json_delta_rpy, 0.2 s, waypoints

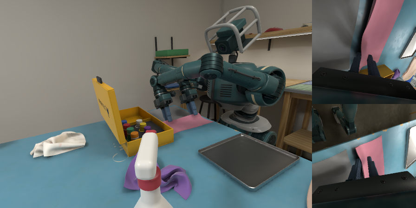R 286 1 28, -1 50 -87, -3 87 50, 20. L 441 3 27, -2 49 -87, -3 87 50, 20. Base. Camera 792 668 338, -38 -88 -29, -91 41 -6

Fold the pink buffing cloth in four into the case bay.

{"right": {"position": {"x": -1.7, "y": -15.7, "z": 25.0}, "rotation": {"roll": -0.3, "pitch": 0.3, "yaw": -0.1}}, "left": {"position": {"x": -1.7, "y": -15.7, "z": 25.0}}, "base": {"forward": -0.7, "left": 0.0, "turn_left": 0.0}}
